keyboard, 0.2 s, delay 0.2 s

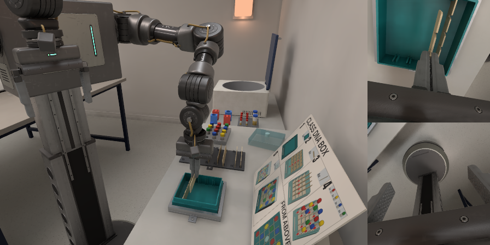R -276 149 470, 0 100 0, -70 0 -71, 110. L 25 443 608, 0 100 1, -96 -1 27, 1. Base. Camera 1391, -1 39 92, 100 3 0

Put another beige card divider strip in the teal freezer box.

L> s1 x1
